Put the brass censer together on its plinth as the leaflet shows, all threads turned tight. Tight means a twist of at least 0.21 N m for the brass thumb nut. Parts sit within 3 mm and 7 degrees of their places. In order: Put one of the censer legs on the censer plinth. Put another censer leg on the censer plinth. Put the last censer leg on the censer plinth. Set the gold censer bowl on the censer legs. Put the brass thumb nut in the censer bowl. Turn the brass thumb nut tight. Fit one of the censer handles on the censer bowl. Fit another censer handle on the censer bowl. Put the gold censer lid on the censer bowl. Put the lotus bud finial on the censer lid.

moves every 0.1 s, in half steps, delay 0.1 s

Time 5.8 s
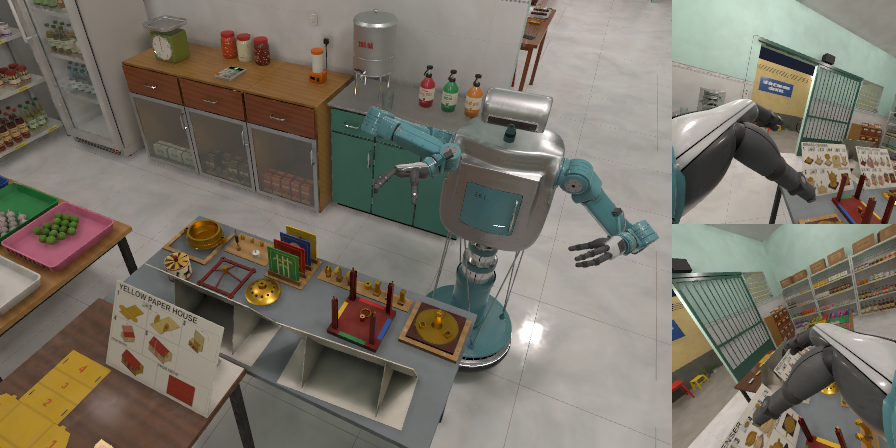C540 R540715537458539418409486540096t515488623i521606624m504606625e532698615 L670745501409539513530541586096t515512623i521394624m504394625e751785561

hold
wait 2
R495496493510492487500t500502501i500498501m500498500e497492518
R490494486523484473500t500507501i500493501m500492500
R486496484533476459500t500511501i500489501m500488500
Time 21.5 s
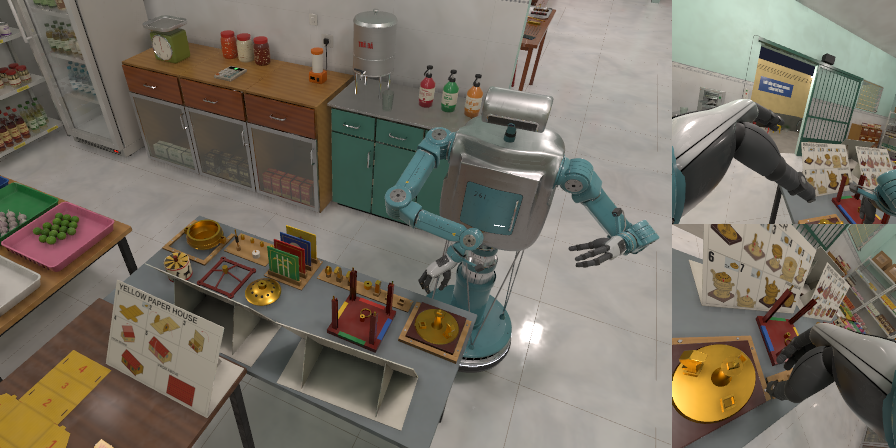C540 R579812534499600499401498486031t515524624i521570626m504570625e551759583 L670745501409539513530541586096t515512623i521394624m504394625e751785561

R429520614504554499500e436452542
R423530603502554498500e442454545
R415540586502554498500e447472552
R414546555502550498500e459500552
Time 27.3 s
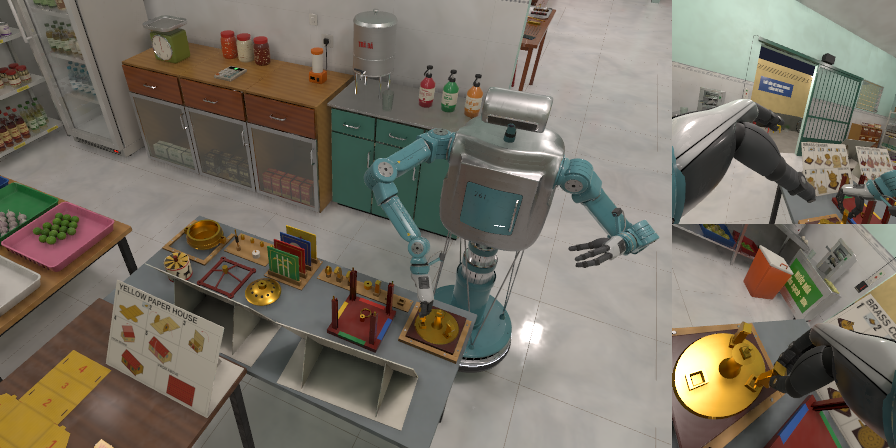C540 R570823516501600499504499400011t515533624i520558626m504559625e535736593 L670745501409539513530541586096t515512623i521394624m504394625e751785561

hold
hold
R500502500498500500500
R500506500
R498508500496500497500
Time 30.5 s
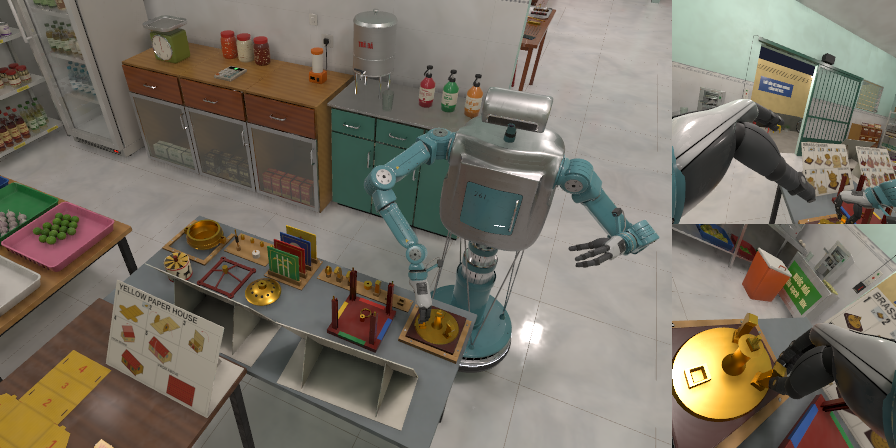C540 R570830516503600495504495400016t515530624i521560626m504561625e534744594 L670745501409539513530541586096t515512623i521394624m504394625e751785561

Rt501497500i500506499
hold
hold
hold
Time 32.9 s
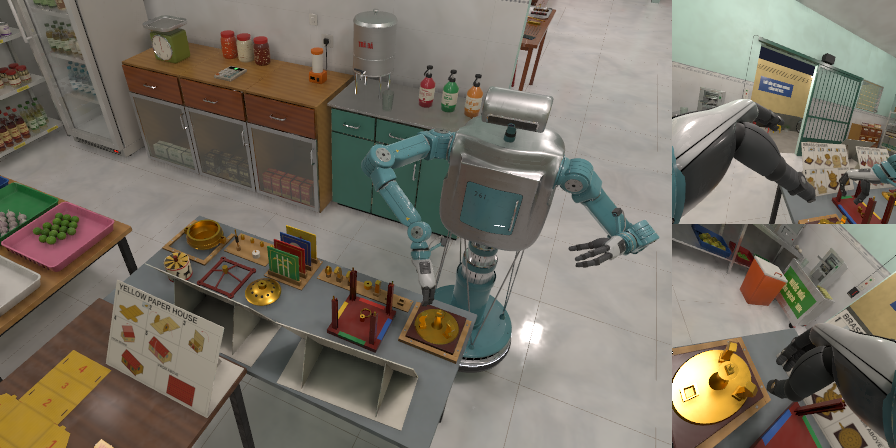C540 R570806516503600496504495400027t515526624i521568625m504567625e532725597 L670745501409539513530541586096t515512623i521394624m504394625e751785561

R514492504500492498500e490524511
R517490507500492498500e488528514
R517484509500490498500e487534516
R515480510500486498500e487538518
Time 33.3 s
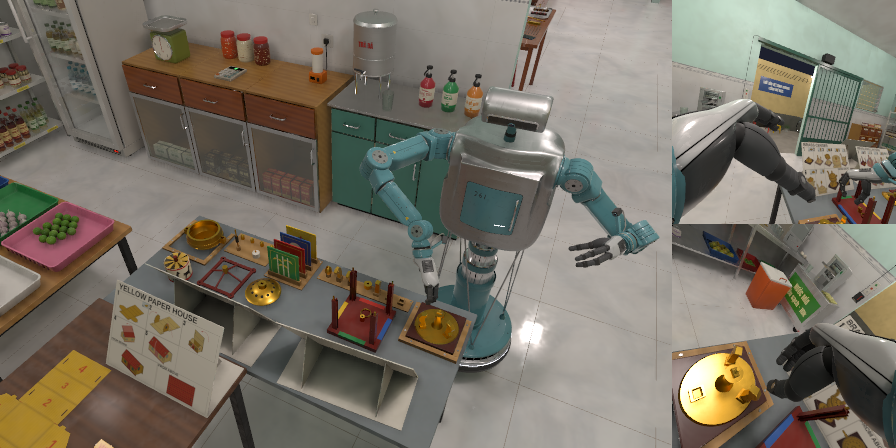C540 R573804517505600496509495401027t515526624i521568625m504567625e530730599 L670745501409539513530541586096t515512623i521394624m504394625e751785561

R510476512500484498500e486540522
R503474517500482498500e485546528
R497468520498480500500e484546536
R488464524498478500500e483544540
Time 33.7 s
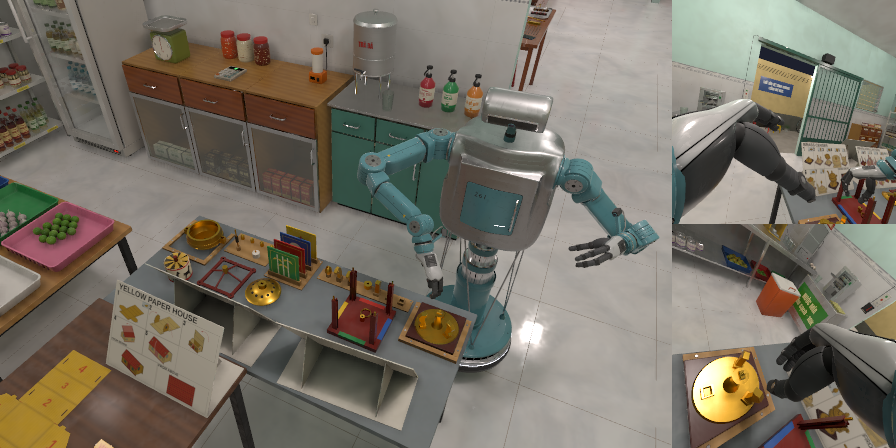C540 R575799519506600497520496402027t515526624i521568625m504567625e527738604 L670745501409539513530541586096t515512623i521394624m504394625e751785561

R477462531498476502500e485544544
R466460535495474503500e486544550
R457458540493474505500e487540555
R450460547491472507500e489536555
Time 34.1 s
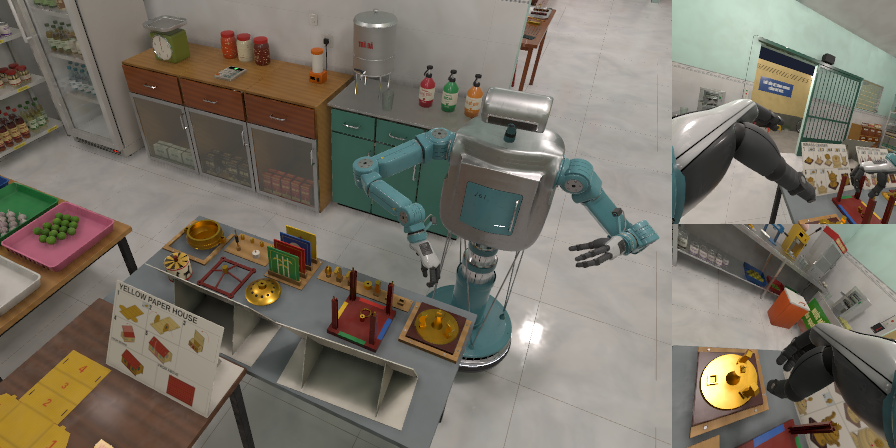C540 R571791525506600495537493407027t515526624i521568625m504567625e524747613 L670745501409539513530541586096t515512623i521394624m504394625e751785561

R445460550491470509500e491530557
R441460553490470513500e493526556
R440460559488470514500e492518560
R441462561487470516500e495514558
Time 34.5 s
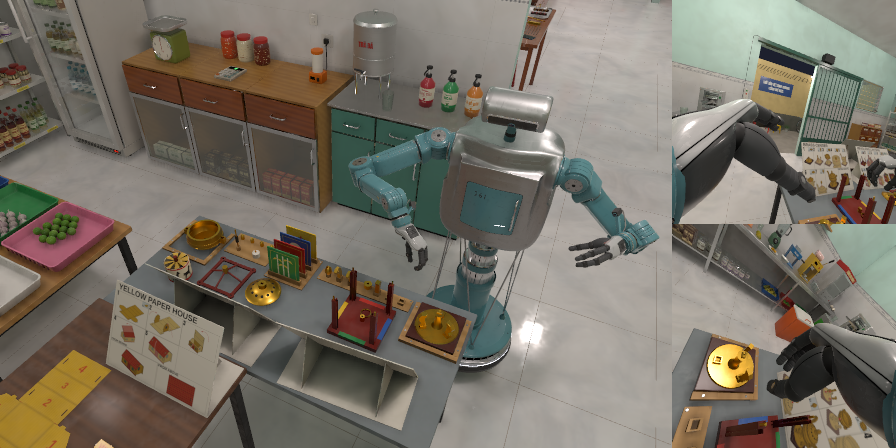C540 R559783536501599489556490418027t515526624i521568625m504567625e522754626 L670745501409539513530541586096t515512623i521394624m504394625e751785561

R444462560487470518500e497510554
R448464558487470518500e498508548
R454468557489472518500e499504546
R461470554489474518500e500500540
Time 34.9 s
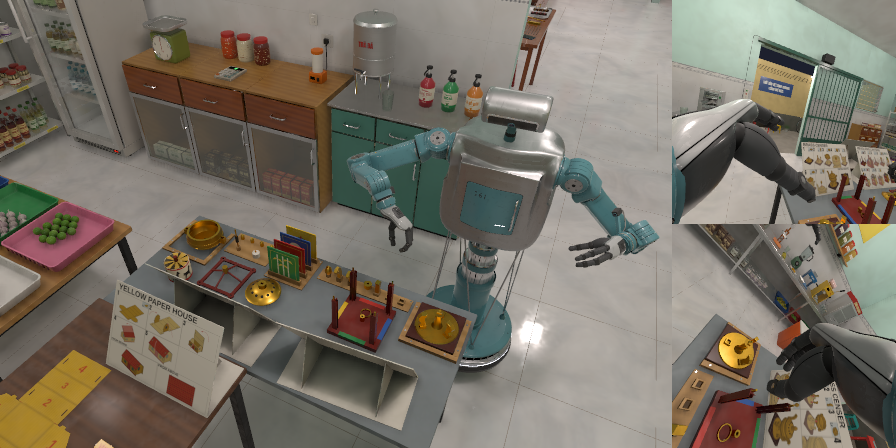C540 R547774548492597477573490433027t515526624i521568625m504567625e521756638 L670745501409539513530541586096t515512623i521394624m504394625e751785561

R466472547489476518500e500496536
R473476540491478517500e499494528
R478480533494482515500e500496522
R483484528496486512500e501498516
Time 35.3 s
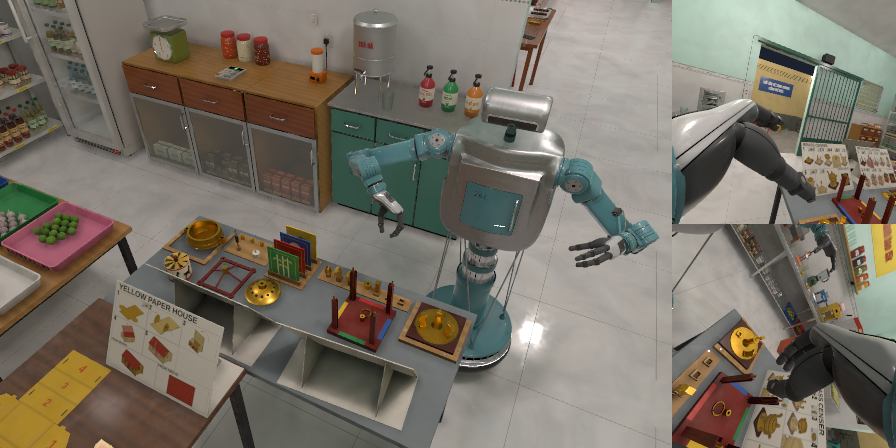C540 R539768558485593467585496448027t515526624i521568625m504567625e521756646 L670745501409539513530541586096t515512623i521394624m504394625e751785561

R489488518497490508500e500498512
R494494509e501500508
R497498504500498502500
hold
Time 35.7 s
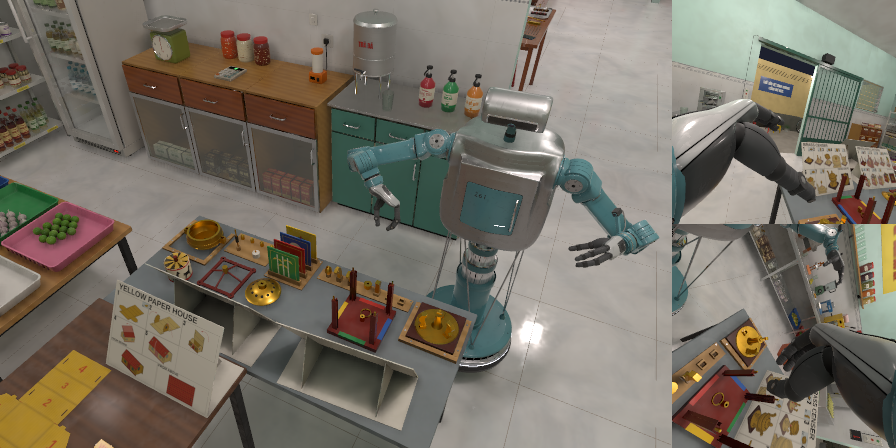C540 R537766562482591463589499454027t515526624i521568625m504567625e521756649 L670745501409539513530541586096t515512623i521394624m504394625e751785561

hold
hold
R500522500t500498500i500502500m500503500
R500548500
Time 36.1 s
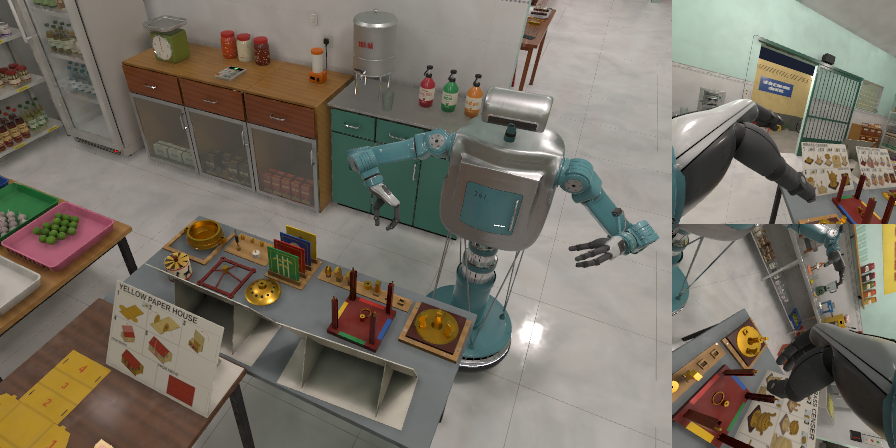C540 R537766562482591463589500455027t515526624i521568625m504567625e521755649 L670745501409539513530541586096t515512623i521394624m504394625e751785561

R500578500
R500602500
R502620500
R502628500500502500500
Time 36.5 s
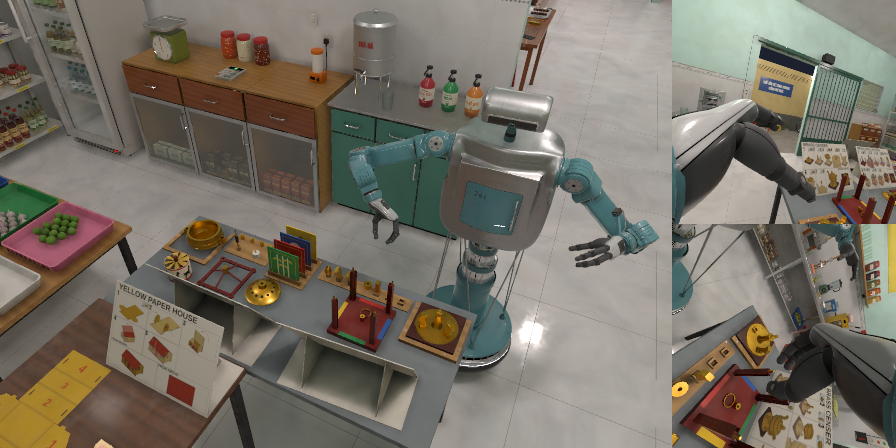C540 R536784562482591464589500455031t515524624i521569625m504570625e523759654 L670745501409539513530541586096t515512623i521394624m504394625e751785561

R500632500
R500632502
R500624502
R500612500
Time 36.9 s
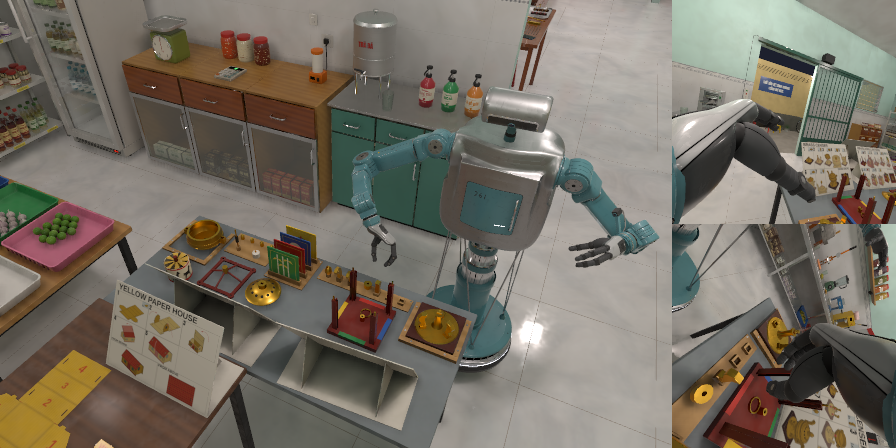C540 R537812562482591464589500454031t515524624i521569625m504570625e528769658 L670745501409539513530541586096t515512623i521394624m504394625e751785561

R500586500
R502558500
R500528500
hold
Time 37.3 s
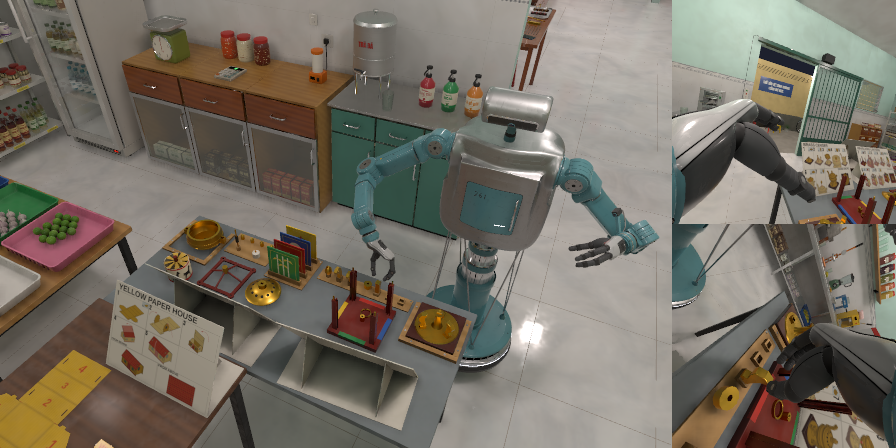C540 R537828562482591464589500454031t515524624i521569625m504570625e533776658 L670745501409539513530541586096t515512623i521394624m504394625e751785561

hold
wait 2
R500506500
R500512500
R500522500
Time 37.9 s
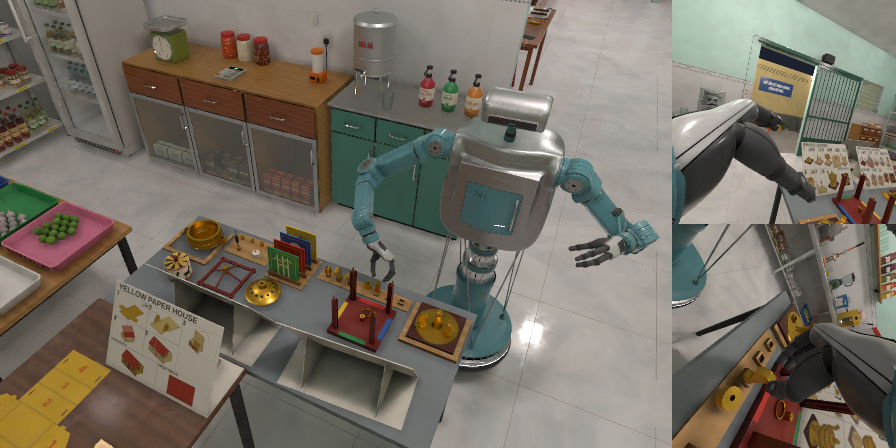C540 R537829563481591464589500454031t515524624i521569625m504570625e533777658 L670745501409539513530541586096t515512623i521394624m504394625e751785561

R500526500t500503500i500498500m500497500
R500526500502500500500t500506500i500496500m500495500
R500524500m500495500
R500516500t500505500i500496500m500495500
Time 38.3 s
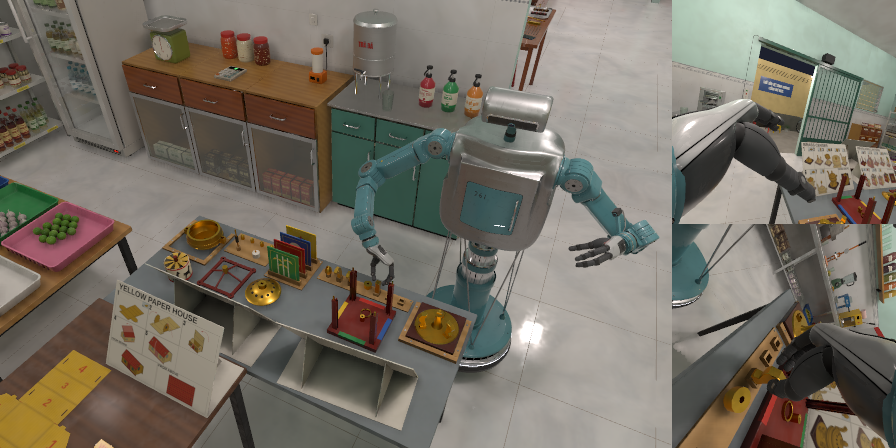C540 R537834563481592464589500454024t515528624i521567625m504567625e534779657 L670745501409539513530541586096t515512623i521394624m504394625e751785561

R500510500t500504500i500496500m500495500
R500504500t500504500i500496500m500494500
Rt500504500i500496500m500494500
Rt500499500i500496500m500494500
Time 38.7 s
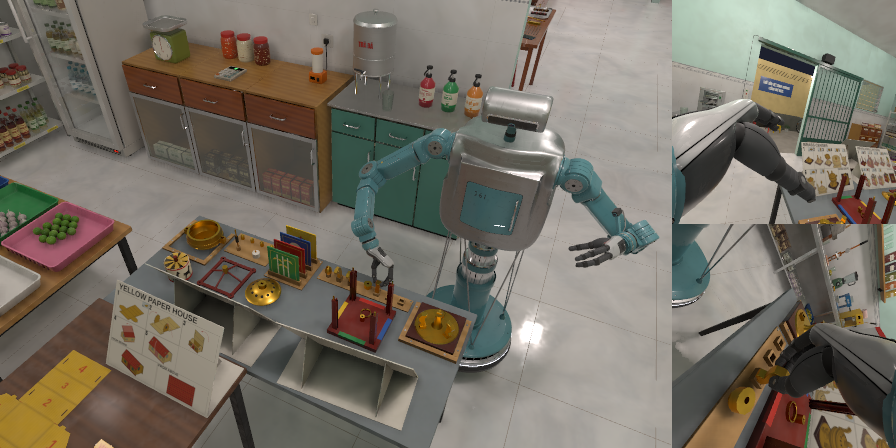C540 R537836562481592465589500454014t515532625i521562625m504561626e535780656 L670745501409539513530541586096t515512623i521394624m504394625e751785561

Ri500496500m501500499
Rt500502499i500499500m501498499
Rt500510498i500498499m500497499
Rt501515496i500495498m500495499
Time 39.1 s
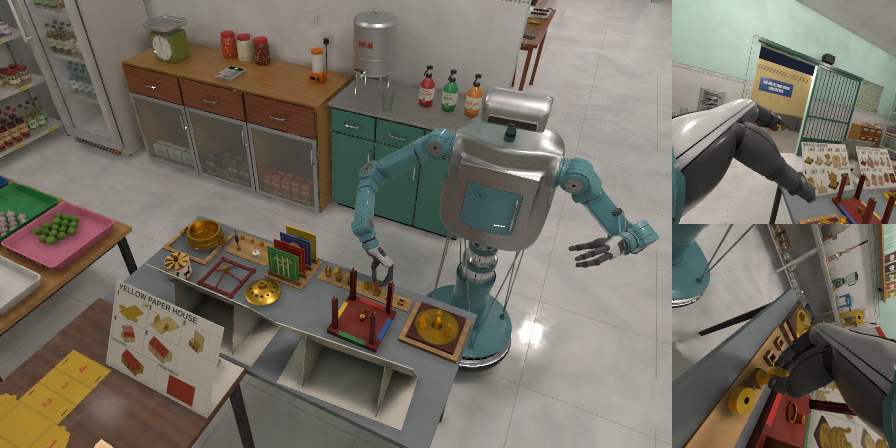C540 R537836562481592465589500454014t515531625i521560625m504559626e535780656 L670745501409539513530541586096t515512623i521394624m504394625e751785561

Rt501518495i500491497m500493498
Rm501493497
R500496500
R500490500
R500482500
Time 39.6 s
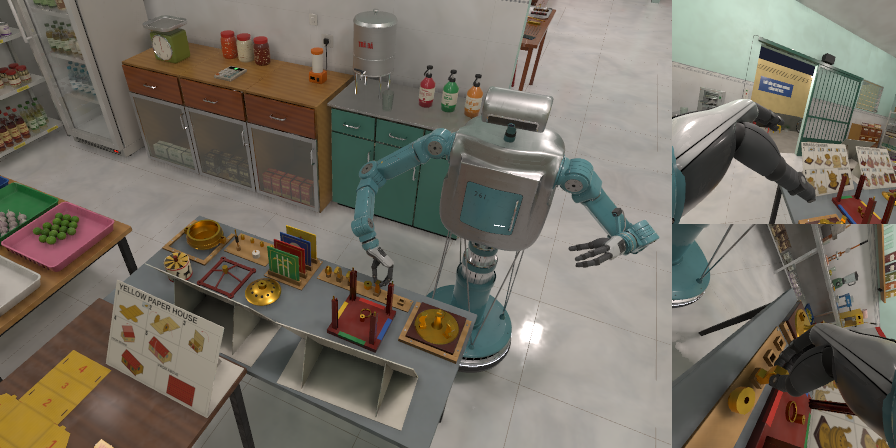C540 R537836563481592465589500454011t516533625i521560625m504559626e535780656 L670745501409539513530541586096t515512623i521394624m504394625e751785561

R500474500
R511468494
R529466484
R556466468
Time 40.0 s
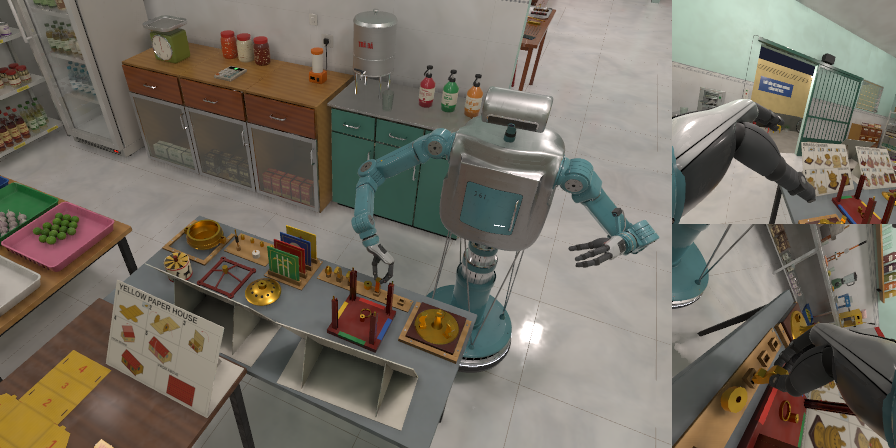C540 R537831562481592464589500454011t516533625i521560625m505559626e534778657 L670745501409539513530541586096t515512623i521394624m504394625e751785561

R585468453
R605472440498500500500
R614476435
R616478434498500498500
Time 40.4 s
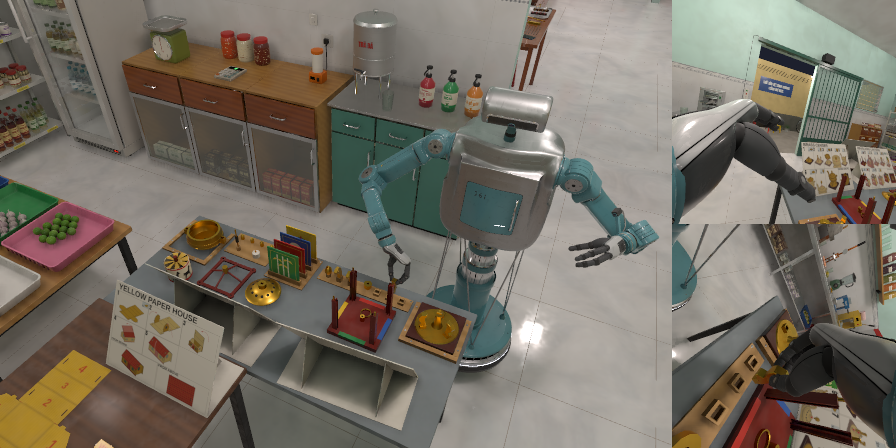C540 R553825553481592464589501454011t516533625i521560625m505559626e535782649 L670745501409539513530541586096t515512623i521394624m504394625e751785561

R618482434
R615488438
R607494440
R587502451
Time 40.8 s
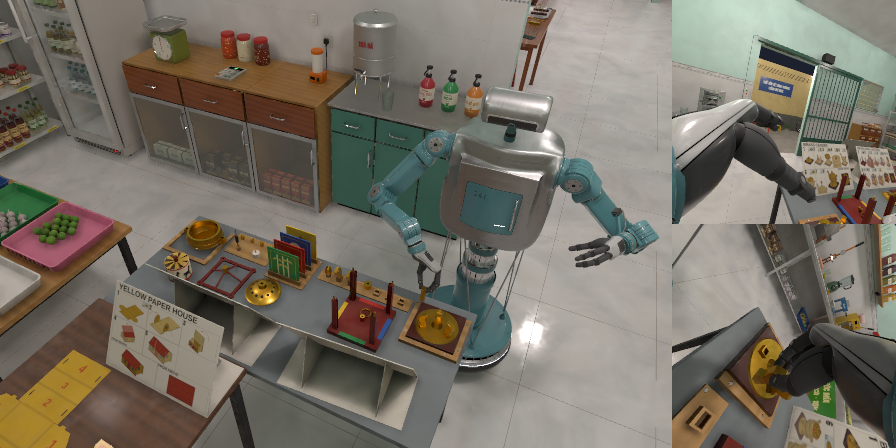C540 R578821539482592464589500454011t516533625i521560625m505559626e544791631 L670745501409539513530541586096t515512623i521394624m504394625e751785561

R562510467498500498500
R535512483
R513506492
hold
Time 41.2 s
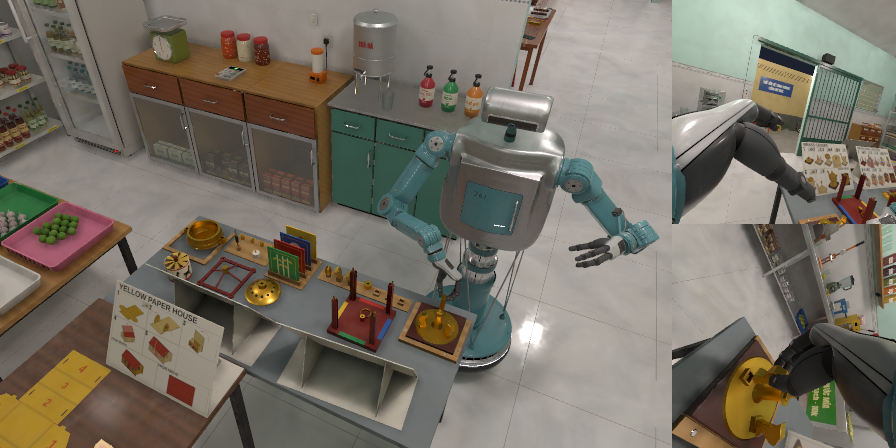C540 R592823532482592464589499454011t516533625i521560625m505559626e552795622 L670745501409539513530541586096t515512623i521394624m504394625e751785561

R500500500
hold
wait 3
R498502500
R498506500500500502500
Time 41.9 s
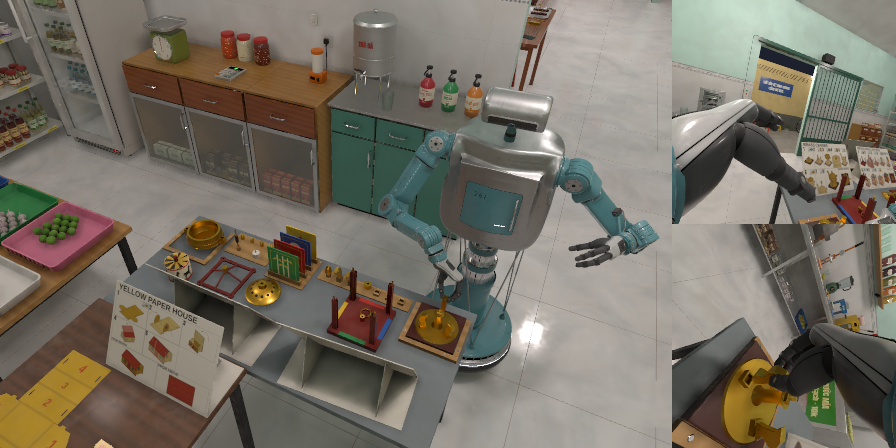C540 R592823531483591464589498454011t516533625i521560625m505559626e553795621 L670745501409539513530541586096t515512623i521394624m504394625e751785561

R498510500499498504500
R500512500
R500510500498500502500
R500510500498500502500
